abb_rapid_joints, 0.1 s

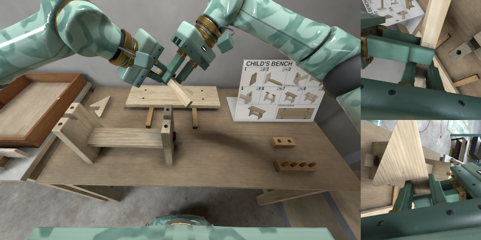R joints 98 22 -74 84 -84 96 4, 460 24 1112, -35 61 -71, -35 61 71, 28. L joints 96 42 -72 120 -120 74 -90, 486 36 1105, 36 -61 -71, -35 61 -71, 17. Torso joints 300. Base. Head 0 52. Camera 157 0 1328, 61 0 -79, 0 -100 0
T_ROB_R: MoveAbsJ [98.1,22.3,-74.0,84.1,-83.8,96.3,4.5], vmax, fine, tool0;
T_ROB_R: g_MoveTo 28.4;
T_ROB_L: MoveAbsJ [96.0,41.6,-72.1,119.6,-119.6,73.7,-90.2], vmax, fine, tool0;
T_ROB_L: g_MoveTo 17.2;
Set_torso [299.8];
Set_base [0.0,0.0,0.0];
Set_head [0.1,52.0];

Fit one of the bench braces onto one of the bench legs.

T_ROB_R: MoveAbsJ [98.1,22.2,-74.0,83.9,-83.8,96.4,4.3], vmax, fine, tool0;
T_ROB_R: g_MoveTo 48.4;
T_ROB_L: MoveAbsJ [96.1,41.6,-72.2,119.6,-119.6,73.8,-90.2], vmax, fine, tool0;
T_ROB_L: g_MoveTo 0.0;
